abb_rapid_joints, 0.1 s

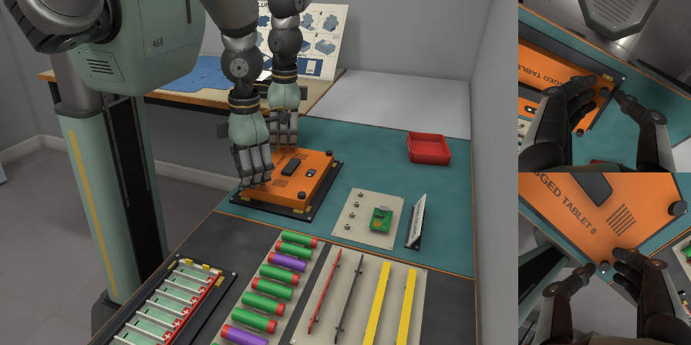R joints 120 20 -125 135 -55 3 -124, 356 -101 55, 2 -1 -100, 79 -61 2, 26, tips 0 -23 145, 23 20 146, 0 21 147, -23 19 147. L joints 106 27 -109 134 -71 2 127, 356 97 55, 0 -2 -100, -39 92 -2, 27, tips 0 23 145, 23 -20 146, 0 -22 147, -23 -19 147. Torso joints 661. Base. Camera 668 -722 467, -36 79 -50, 91 41 -1
T_ROB_R: MoveAbsJ [120.2,19.6,-125.2,135.3,-54.7,3.2,-124.3], vmax, fine, tool0;
T_ROB_R: g_MoveTo 26.1;
T_ROB_R: Set_thumb [0.0,-22.5,144.8];
T_ROB_R: Set_index [23.0,19.9,146.3];
T_ROB_R: Set_middle [0.0,21.2,146.8];
T_ROB_R: Set_ring [-23.0,19.5,146.6];
T_ROB_L: MoveAbsJ [105.7,27.5,-109.3,133.9,-71.0,1.5,127.1], vmax, fine, tool0;
T_ROB_L: g_MoveTo 27.1;
T_ROB_L: Set_thumb [0.0,23.3,144.7];
T_ROB_L: Set_index [23.0,-19.6,146.3];
T_ROB_L: Set_middle [0.0,-21.5,146.7];
T_ROB_L: Set_ring [-23.0,-19.4,146.5];
Set_torso [661.1];
Set_base [0.0,0.0,0.0];

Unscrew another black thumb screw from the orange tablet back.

T_ROB_R: MoveAbsJ [118.8,19.9,-123.8,134.8,-56.6,3.6,-97.0], vmax, fine, tool0;
T_ROB_R: g_MoveTo 25.4;
T_ROB_R: Set_thumb [0.0,-22.3,144.8];
T_ROB_R: Set_index [23.0,20.5,146.4];
T_ROB_R: Set_middle [0.0,21.3,146.9];
T_ROB_R: Set_ring [-23.0,19.7,146.8];
T_ROB_L: MoveAbsJ [106.6,27.2,-110.5,133.3,-69.7,2.2,99.1], vmax, fine, tool0;
T_ROB_L: g_MoveTo 25.5;
T_ROB_L: Set_thumb [0.0,22.5,144.7];
T_ROB_L: Set_index [23.0,-20.2,146.2];
T_ROB_L: Set_middle [0.0,-21.1,146.7];
T_ROB_L: Set_ring [-23.0,-20.7,146.5];
Set_torso [662.6];
Set_base [0.1,0.0,0.0];
